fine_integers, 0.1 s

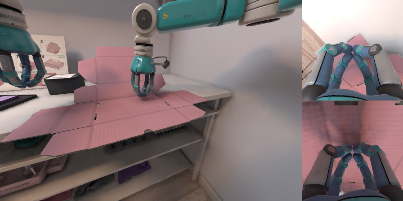R 511 -131 829, 6 7 -100, -71 70 1, 7, tips 0 -10 123, 10 0 123, 0 10 123, -11 0 124. L 525 181 890, 6 18 -98, 99 12 8, 4, tips 0 8 121, 9 0 121, 0 -9 121, -10 0 121. Base. Head -21 23. Camera 165 -33 952, 86 -33 -39, -36 -93 0
51094,-13057,82937,-11840,28209,702,705,0,-1036,12296,984,0,12271,0,1008,12314,-1089,0,12370,52515,18125,89029,-20097,-22966,-2729,406,0,847,12148,938,0,12091,0,-899,12083,-987,0,12073,0,0,0,-3712,4045

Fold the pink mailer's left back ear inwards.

51067,-13085,80766,-11846,28172,705,703,0,-1063,12311,1028,0,12298,0,1044,12326,-1002,0,12372,53339,21921,89805,-20600,-20910,-2710,0,0,466,11939,480,0,11787,0,-441,11780,-554,0,11846,-2,0,0,-3711,4036
